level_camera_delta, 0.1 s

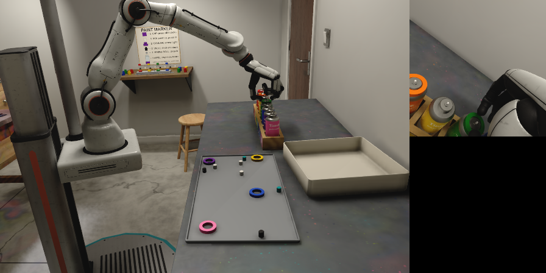R 249 386 1398, 3 100 0, 100 -3 -7, 16, tips 24 40 155, 24 93 157, 9 62 105, -14 57 94, -30 56 85. Base. Camera 517, -2 36 93, 100 6 0

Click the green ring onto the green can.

R500500500500500500499t500499500i500499500m500500500r500500500l500500500 B500500500
